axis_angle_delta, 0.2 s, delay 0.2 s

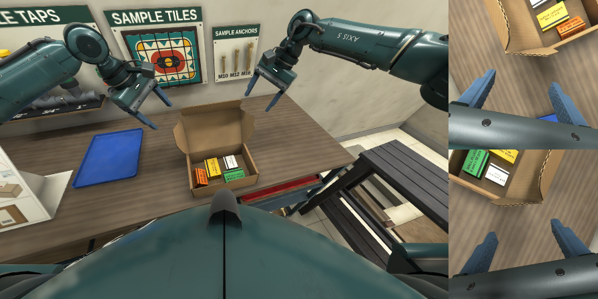R 564 -116 1032, -2 38 -92, 59 75 30, 80. L 486 196 1032, 18 -33 -93, -88 36 -30, 80. Base. Head 0 50. Camera 106 0 1314, 64 0 -76, 0 -100 0

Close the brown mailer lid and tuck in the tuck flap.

right position: -0.1 0.7 -0.5; rotation: 0.33 -0.73 -0.60 0.2
left position: 0.2 -0.6 -0.5; rotation: -0.98 -0.16 -0.12 0.5
